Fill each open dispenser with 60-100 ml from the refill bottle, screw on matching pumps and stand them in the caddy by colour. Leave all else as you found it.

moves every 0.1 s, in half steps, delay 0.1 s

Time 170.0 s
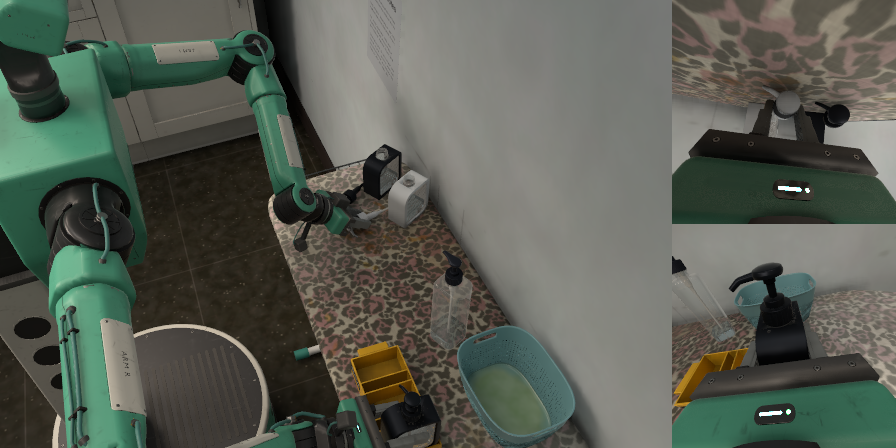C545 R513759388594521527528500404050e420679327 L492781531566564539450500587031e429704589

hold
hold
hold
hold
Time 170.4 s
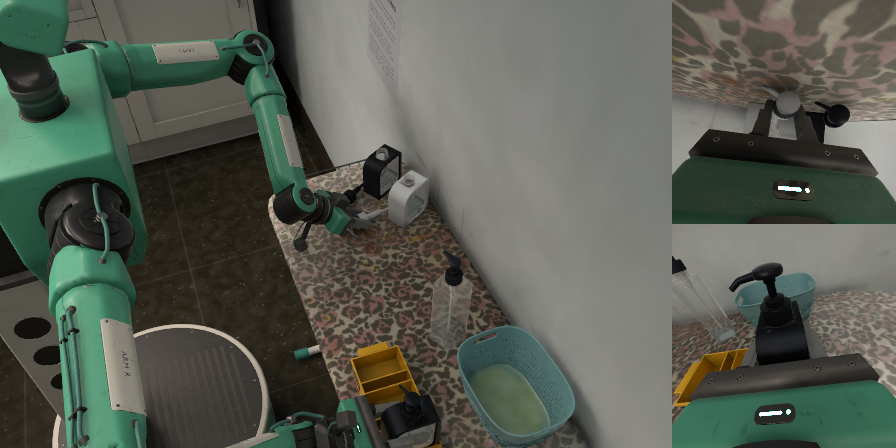C545 R513759388594521527528500404050e420679327 L492781531566564539450500587031e429704589

hold
hold
hold
hold
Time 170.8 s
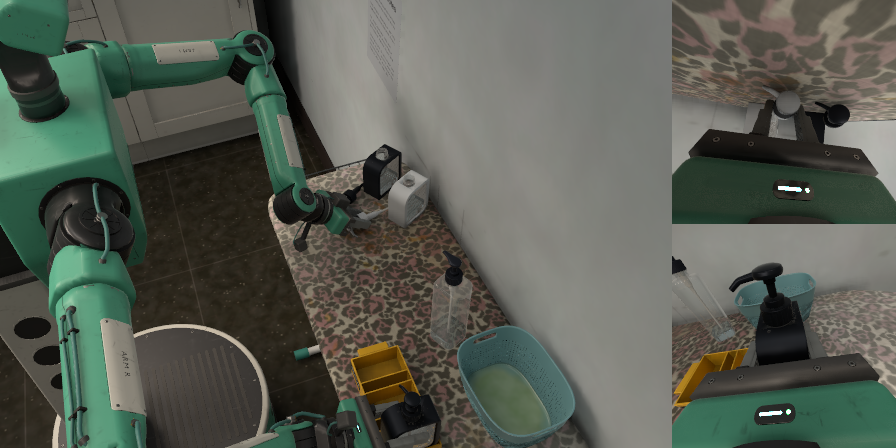C545 R513759388594521527528500404050e420679327 L492781531566564539450500587031e429704589

hold
hold
hold
hold
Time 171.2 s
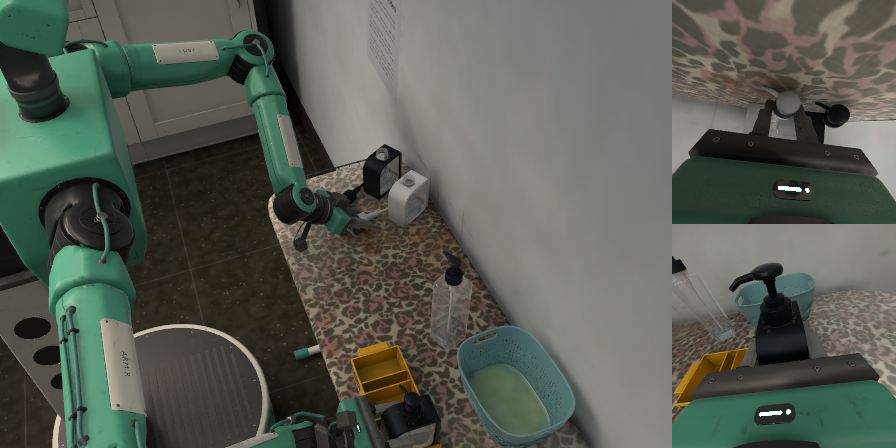C545 R513759388594521527528500404050e420679327 L492781531566564539450500587031e429704589

hold
hold
hold
hold
